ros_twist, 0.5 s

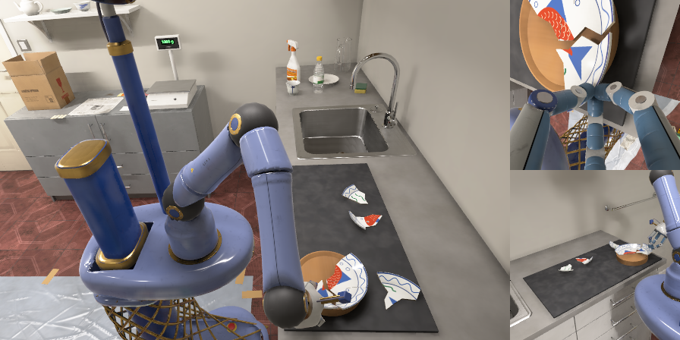R 381 -205 72, 23 51 -83, -36 -75 -55, 0, tips 0 -9 145, 6 4 145, -6 4 145. Base. Camera 325 -633 767, -9 81 -57, 100 5 -7

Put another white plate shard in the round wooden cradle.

twist: {linear: {x: 0.019, y: 0.009, z: -0.025}, angular: {x: 0.07, y: -0.02, z: 0.00}}
gripper: {position: 0.000}
thumb: {thumb_x: 0.000, thumb_y: 0.000, thumb_z: 0.000}
index: {index_x: 0.000, index_y: 0.000, index_z: 0.000}
middle: {middle_x: 0.000, middle_y: 0.000, middle_z: 0.000}
cmd_vel: {linear: {x: 0.000, y: 0.000}, angular: {z: 0.000}}
